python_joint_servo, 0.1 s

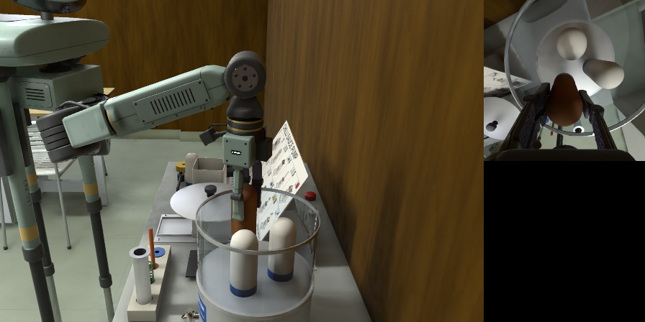R joints 64 108 -74 72 -77 110 -162, 743 -245 285, 1 0 -100, -9 -100 0, 47. Torso joints 619. Base. Camera 930 -914 670, -25 88 -39, 96 28 2
arm.servo_j([1.109, 1.890, -1.295, 1.252, -1.338, 1.917, -2.826])
arm.gripper.move(0.047)
torso.move(0.619)
base.move(0.000, 0.000, 0.000)

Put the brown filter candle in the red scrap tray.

arm.servo_j([1.063, 1.961, -1.272, 1.133, -1.317, 1.987, -2.883])
arm.gripper.move(0.038)
